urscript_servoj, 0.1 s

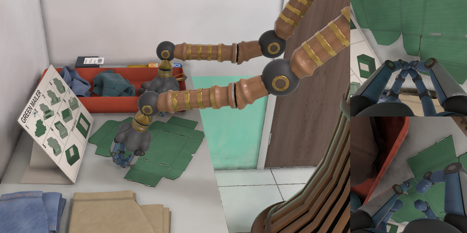R joints -1 19 12 70 1 -86 -88, 690 -291 41, 6 7 -100, 19 98 8, 15, tips 0 0 179, 34 0 132, 0 34 132, -34 0 132. L joints -10 36 -11 40 8 -53 35, 854 34 45, 36 -14 -92, -89 -35 -30, 8, tips 0 16 177, 11 1 177, 0 -12 177, -11 1 177. Torso joints 588. Base. Camera 780 1220 976, -8 -84 -53, -100 8 2
servoj([-0.0260, 0.3264, 0.2017, 1.2299, 0.0118, -1.5005, -1.5445]) # right
rq_move(236) # right
set_thumb([0.000, 0.000, 0.179]) # right
set_index([0.034, 0.000, 0.132]) # right
set_middle([0.000, 0.034, 0.132]) # right
set_ring([-0.034, 0.000, 0.132]) # right
servoj([-0.1720, 0.6286, -0.1838, 0.7047, 0.1431, -0.9221, 0.6099]) # left
rq_move(244) # left
set_thumb([0.000, 0.016, 0.177]) # left
set_index([0.011, 0.001, 0.177]) # left
set_middle([0.000, -0.012, 0.177]) # left
set_ring([-0.011, 0.001, 0.177]) # left
set_torso([0.588])
set_base([0.000, 0.000, 0.0000])

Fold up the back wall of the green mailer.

servoj([-0.0264, 0.3272, 0.2014, 1.2287, 0.0114, -1.5001, -1.5438]) # right
set_ring([-0.035, 0.000, 0.132]) # right
servoj([-0.1720, 0.6291, -0.1839, 0.7034, 0.1431, -0.9218, 0.6099]) # left
rq_move(255) # left
set_thumb([0.000, 0.009, 0.175]) # left
set_index([0.005, 0.000, 0.173]) # left
set_middle([0.000, -0.006, 0.173]) # left
set_ring([-0.005, 0.000, 0.173]) # left
set_base([0.000, 0.000, 0.0003])
